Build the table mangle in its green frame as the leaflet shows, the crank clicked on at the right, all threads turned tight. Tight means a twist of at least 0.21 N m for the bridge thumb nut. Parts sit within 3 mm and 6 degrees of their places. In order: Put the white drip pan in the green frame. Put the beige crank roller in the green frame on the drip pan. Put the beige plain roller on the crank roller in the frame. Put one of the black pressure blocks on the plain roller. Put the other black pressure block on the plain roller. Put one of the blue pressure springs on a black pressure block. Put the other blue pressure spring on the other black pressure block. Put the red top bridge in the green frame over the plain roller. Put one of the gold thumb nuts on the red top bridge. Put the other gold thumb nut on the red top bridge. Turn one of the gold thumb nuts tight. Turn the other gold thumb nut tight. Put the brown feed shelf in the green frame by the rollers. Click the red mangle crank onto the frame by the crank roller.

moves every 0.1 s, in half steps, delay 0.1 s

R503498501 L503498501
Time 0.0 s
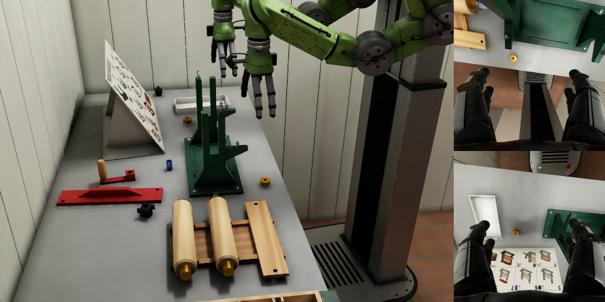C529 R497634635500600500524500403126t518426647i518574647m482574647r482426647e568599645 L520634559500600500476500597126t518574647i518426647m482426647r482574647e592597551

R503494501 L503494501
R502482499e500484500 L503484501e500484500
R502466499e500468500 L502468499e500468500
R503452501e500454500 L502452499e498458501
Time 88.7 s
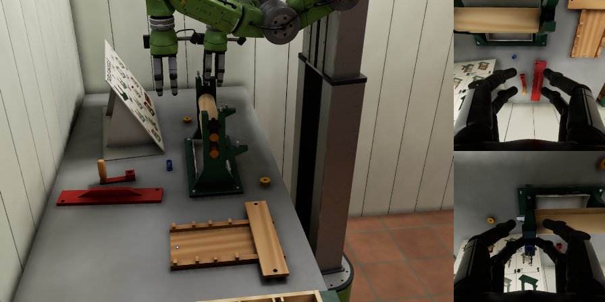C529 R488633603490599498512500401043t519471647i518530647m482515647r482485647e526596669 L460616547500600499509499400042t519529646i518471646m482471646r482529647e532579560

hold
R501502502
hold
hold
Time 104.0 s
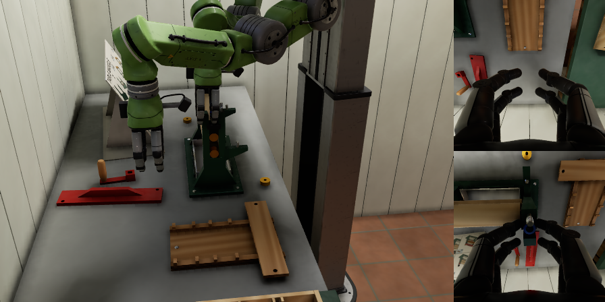C529 R486635539495600495512496401021t519481647i518518648m482523647r482475647e512593613 L457630474501600499508499400027t519523646i518479645m482480645r482519645e519580521

R501484502m500501500r500501499 L464558594
R501460502m500498500r500503500 L465558592501504502500
R499432506 L465556592
R492408513 L464556594
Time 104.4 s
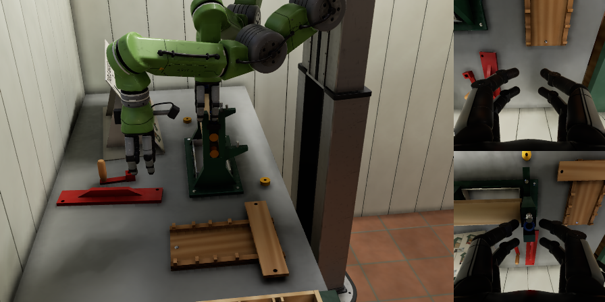C529 R486631539495600495512496401033t519476647i518524647m482525647r482474647e511591613 L450641491501600499506499400034t519525646i518475646m482475647r482525647e519586525

R470418532 L464556594501502502500
R443456559 L464556594e487514520
R423488580 L464556594502502503500
R416500587 L464556591
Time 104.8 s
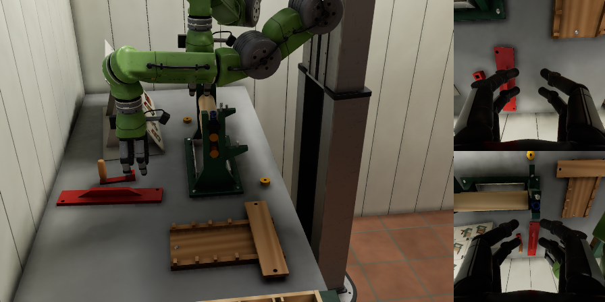C529 R479616546495600495512495401033t519476647i518524647m482524647r482476647e510583615 L442654510501600499505499400034t519525646i518475646m482475647r482525647e516590530

R416502587 L469550580501502502500
R415500585 L474538563
R416500584 L485522539501502502500
R416500584 L494508516
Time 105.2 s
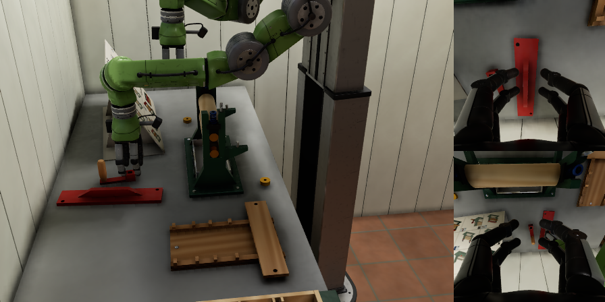C529 R461616563496600494512495401033t519476647i518524647m482524647r482476647e509582622 L435665527501600499504499400034t519525646i518475646m482475647r482525647e511592534

R418500586
R418500586
R418500586
R415500585
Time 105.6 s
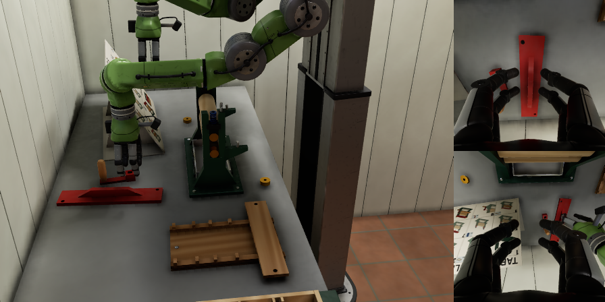C529 R443616581496600494512495401033t519476647i518524647m482524647r482476647e506581624 L434666529500600500503500400034t519525646i518475646m482475647r482525647e510593534

R415500585
R416498584
R427498575 L503498501
R443500559
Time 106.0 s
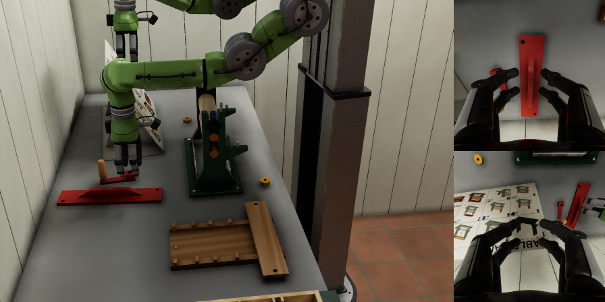C529 R424616599496600494512495401033t519476647i518524647m482524647r482476647e496579625 L434666529500600500503500400034t519525646i518475646m482475647r482525647e511593534

R465498538
R488498518
hold
hold
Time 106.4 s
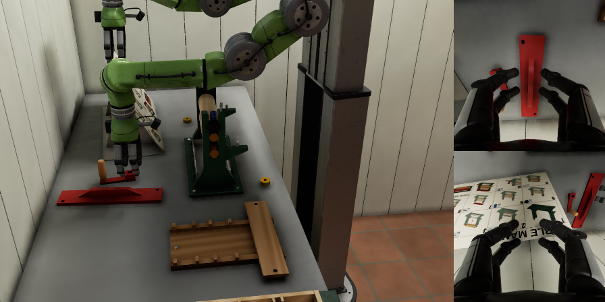C529 R416616607495600495512495401033t519476647i518524647m482524647r482476647e490578626 L434666529500600500503500400034t519525646i518475646m482475647r482525647e511593534

hold
hold
hold
R501498497 L501500497
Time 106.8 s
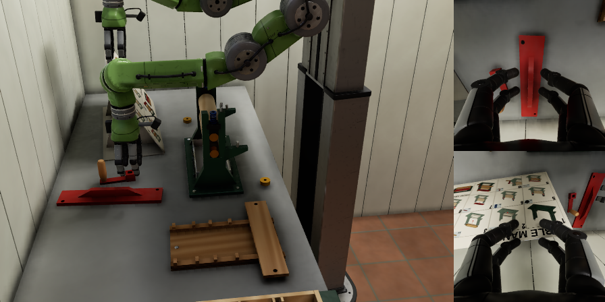C529 R416616607495600495512496401033t519476647i518524647m482524647r482476647e491578626 L434666529500600500503500400034t519525646i518475646m482475647r482525647e511593534

hold
hold
hold
Re506480501 L487512499e497502499
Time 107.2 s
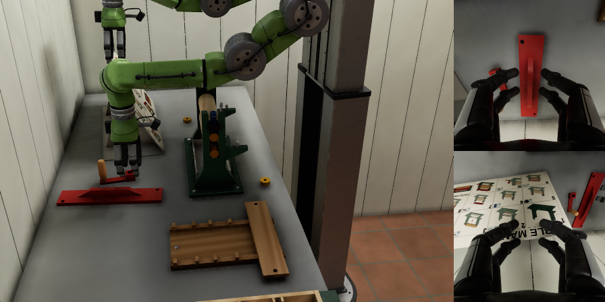C529 R416616607495600495512496401033t519476647i518524647m482524647r482476647e490578626 L434666529500600500503500400034t519525646i518475646m482475647r482525647e511593534

L469528497e462498497
L456542495e442490495
L451548494501500502500e437484496
L459548496
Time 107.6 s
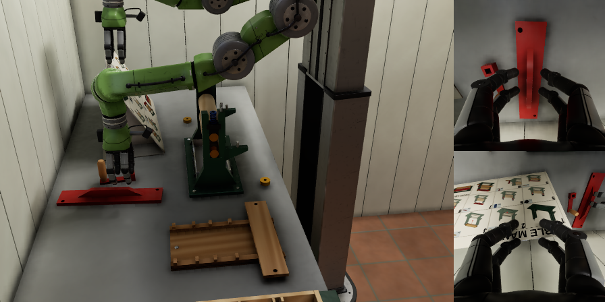C529 R416616607495600495512496401033t519476647i518524647m482524647r482476647e491576626 L427673528501600500503500400034t519525646i518475646m482475647r482525647e503592534

L474544498
L490536499499500503500
L498526501
L503514501
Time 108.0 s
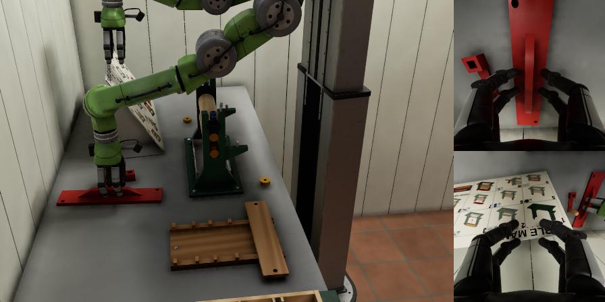C529 R416616607495600495512496401033t519476647i518524647m482524647r482476647e491576626 L422683528500600500503500400034t519525646i518475646m482475647r482525647e493590533

hold
hold
hold
Lt500496500i500505500m500505500r500495500
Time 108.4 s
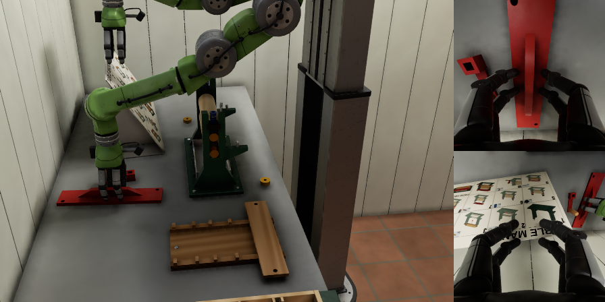C529 R416616607495600495512496401033t519476647i518524647m482524647r482476647e491576626 L422684528500600500503500400034t519525646i518475646m482475647r482525647e493590533

hold
Lt500496500i500505500m500505500r500495500
Lt500496500i500505500m500505500r500495500
Lt500496500i500505500m500505500r500495500
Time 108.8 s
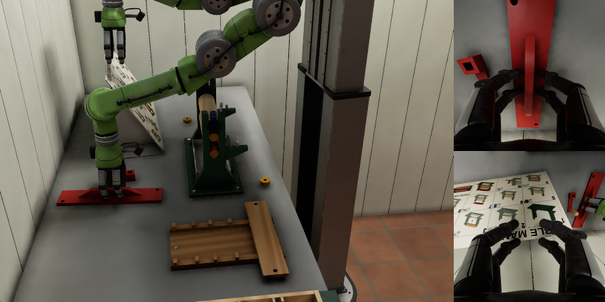C529 R416616607495600495512496401033t519476647i518524647m482524647r482476647e491576626 L422684528500600500503500400024t519520646i518481646m482481647r482519647e493590533

Lt500496500i500505500m500505500r500495500
Lt500496500i500505500m500505500r500495500
Lt500496500i500505500m500505500r500495500
Lt500496501i500505500m500505500r500494500
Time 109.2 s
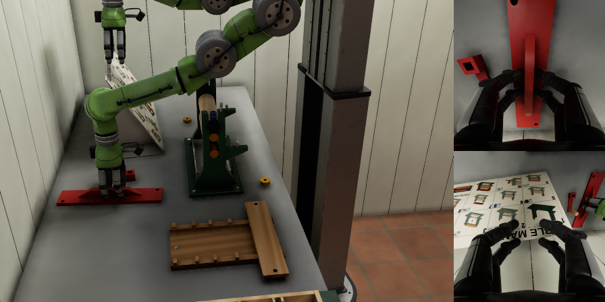C529 R416616607495600495512496401033t519476647i518524647m482524647r482476647e491576626 L422684528500600500503500400014t519516646i518485647m482485647r482514647e493590533

Lt500496501i500500499m500500499r500499500
Lt499500500i500503499m500503499r500496499
Lt499485492i500525488m500525487r500475487
Lt500471481i500543471m500544470r500457469
Lt500463472i500551455m500552454r500448453
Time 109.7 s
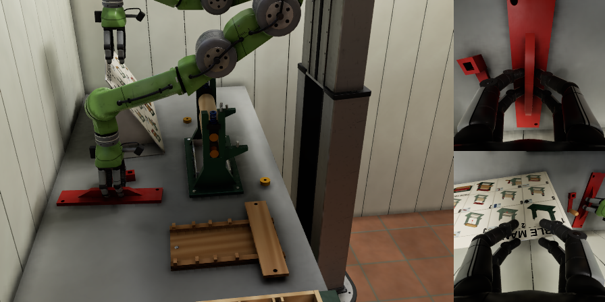C529 R416616607495600495512496401033t519476647i518524647m482524647r482476647e491576626 L422684528500600500503500400009t518512646i518487646m482487647r482512647e493590533

Lt500464473i500550456m500551455r500449454
Lm500550456r500450455
L503482501t500465475r500450456
L504456502500502500500
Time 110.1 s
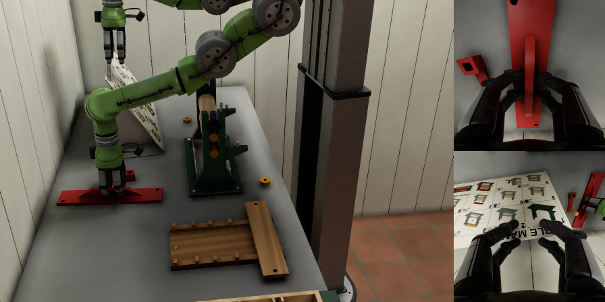C529 R416616607495600495512496401033t519476647i518524647m482524647r482476647e491576626 L422684528500600500503500400007t518511645i518488646m482488646r482511646e493590533

L513426508500512500500
L531406518500526500500
L546392527498538501500
L553388532500544500500
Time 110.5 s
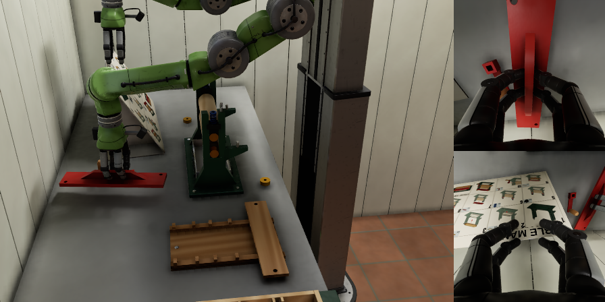C529 R415616607495600495512496401033t519476647i518524647m482524647r482476647e491576626 L426669530500600500490500400007t518511645i518488646m482488646r482511646e501591534

L554392534500546500500
L554396534499548498500
L554396534501548497500
L552394535501548497500
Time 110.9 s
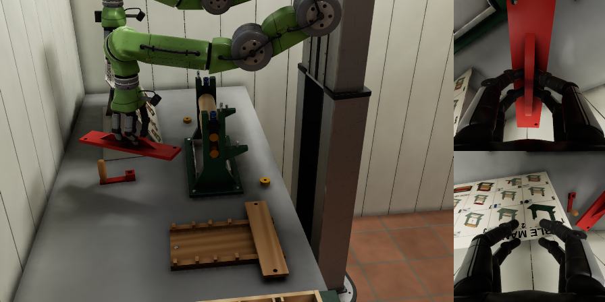C529 R416616607495600495512496401033t519476647i518524647m482524647r482476647e491576626 L438646537499600500458499409007t518511645i518488646m482488646r482511646e515588536

L555394536502548499500
L559396538500548500500
L568406541499550498500e541468504
L579420546501552497500e545482504
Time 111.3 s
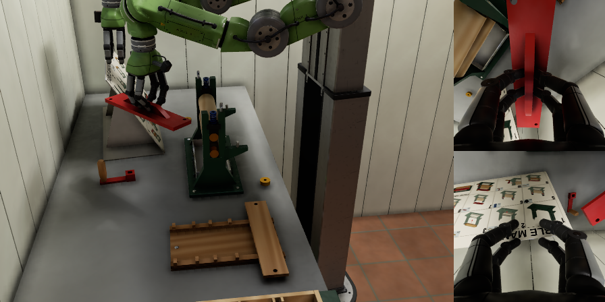C529 R416616607495600495512496401033t519476647i518524647m482524647r482476647e491576626 L449625545498600500429499429007t518511645i518488646m482488646r482511646e525580538

L589442554501552497500e554494498
L596464561501552497500e563498494
L601484563501550497500
L601494563501548497500
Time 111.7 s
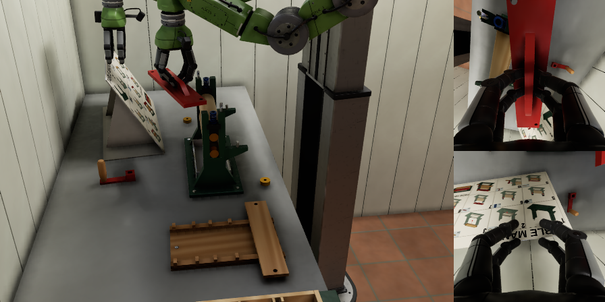C529 R416616607495600495512496401033t519476647i518524647m482524647r482476647e491576626 L468615556499600500408499460007t518511645i518488646m482488646r482511646e537578537

L591498555501542497500
L574500542502532499500
L548500528502520499500
L523498513
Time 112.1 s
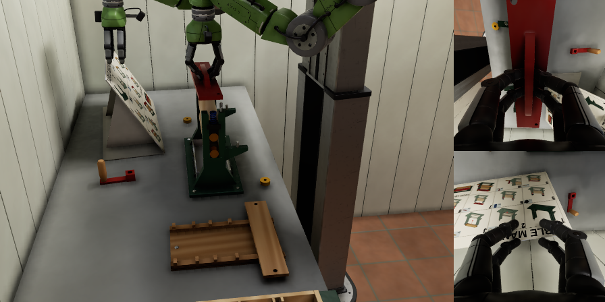C529 R416616607495600495512496401033t519476647i518524647m482524647r482476647e491576626 L485615567499600500401499486007t518511645i518488646m482488646r482511646e549578532

hold
hold
hold
L503496501502502499500
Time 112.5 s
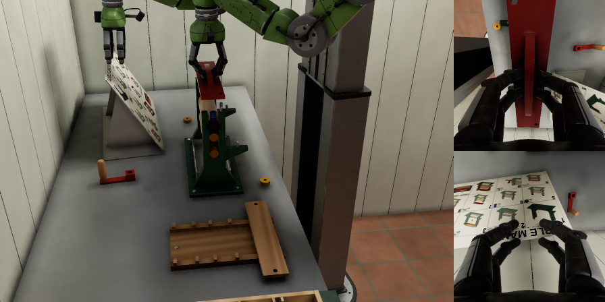C529 R416616607495600495512496401033t519476647i518524647m482524647r482476647e491576626 L486616568500600500401500488007t518511645i518488646m482488646r482511646e550578531

L503498501
L503506501502500499500
L503516501502500499500
L502518499502500499500
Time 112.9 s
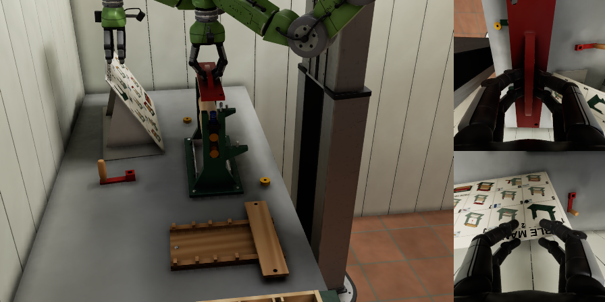C529 R416616607495600495512496401033t519476647i518524647m482524647r482476647e491576626 L487617568501600501401501489007t518511645i518488646m482488646r482511646e550579531

L502516499
L503518501
L503522501
L503520501
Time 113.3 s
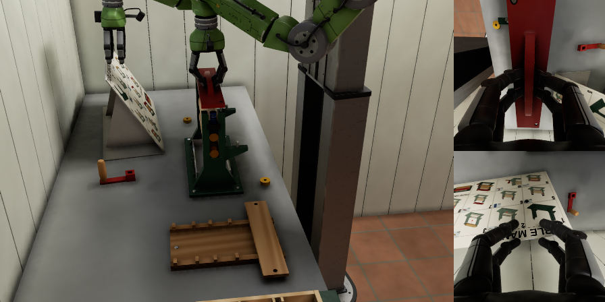C529 R416616607495600495512496401033t519476647i518524647m482524647r482476647e491576626 L487622568501600501401501489007t518511645i518488646m482488646r482511646e550582531

L503514501
L503506501
hold
hold
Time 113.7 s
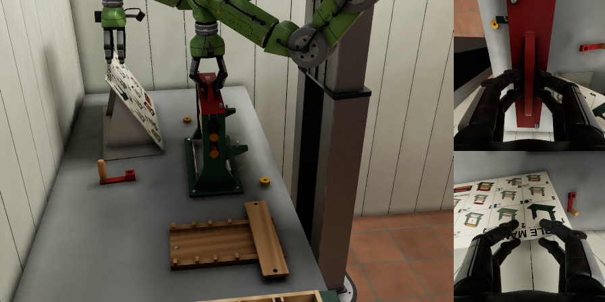C529 R416616607495600495512496401033t519476647i518524647m482524647r482476647e491576626 L487625568501600501401501489007t518511645i518488646m482488646r482511646e550585531

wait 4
L504496499
hold
hold
L503500501t501472482i499542470m499542470r499458470
Lt500490495i500517493m500517493r500483493
Lt500501500i500500501m500500501r500500501
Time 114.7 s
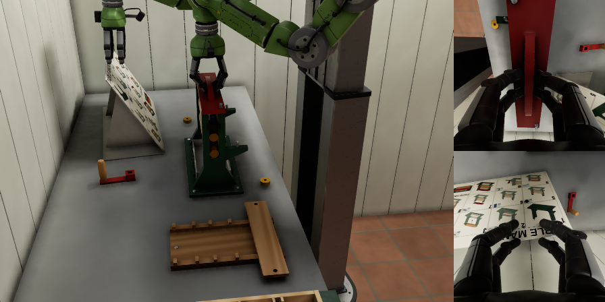C529 R416616607495600495512496401033t519476647i518524647m482524647r482476647e491576626 L487625568501600501401501489007t519511645i518488646m482488646r482511646e551585531

Lt500501500i500499500m500499500r500501500
Lt500501499i500499499m500499499r500501499
Lt500501499i500498499m500498499r500501499
Lt500505500i500494500m500494500r500506499
